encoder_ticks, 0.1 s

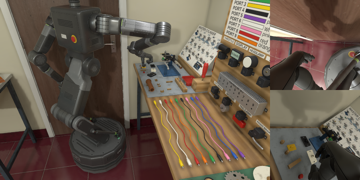R joints 80 58 -124 126 10 -77 111, 384 -280 884, 12 -12 -98, 95 -27 15, 11, tips 17 29 107, 17 65 108, 6 43 74, -10 40 66, -22 39 60. L joints -44 6 1 77 3 -39 89, -70 258 531, -11 -55 -83, 5 -84 54, 96, tips 15 12 123, 21 -106 124, 4 -106 125, -13 -107 122, -28 -104 102. Torso joints 382. Base. Camera -740 -973 1484, 68 50 -54, 59 -81 0
2956,2708,637,3486,2166,1174,3315,11,17,29,107,17,65,108,6,43,74,-10,40,66,-22,39,60,1543,2121,2064,2922,2087,1600,3064,96,15,12,123,21,-106,124,4,-106,125,-13,-107,122,-28,-104,102,382,0,0,2048

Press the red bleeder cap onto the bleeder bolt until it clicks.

2941,2739,638,3494,2200,1250,3305,11,17,27,107,17,64,108,6,43,74,-10,40,66,-21,39,59,1544,2121,2064,2921,2086,1600,3064,96,15,12,123,21,-106,124,4,-106,125,-13,-107,122,-28,-104,102,382,0,0,2048
